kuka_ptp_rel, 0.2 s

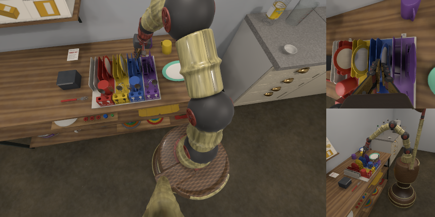R joints 4 17 25 88 29 34 -12, 714 26 155, 33 24 -91, -20 -93 -32, 3. Torso joints 126. Base. Camera 32 165 834, 36 -18 -92, -44 -90 0

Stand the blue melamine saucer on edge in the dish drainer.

PTP_REL {A1 -0.07, A2 0.05, A3 0.03, A4 0.01, A5 -0.10, A6 -0.18, A7 0.09}
GRIP(14.7)
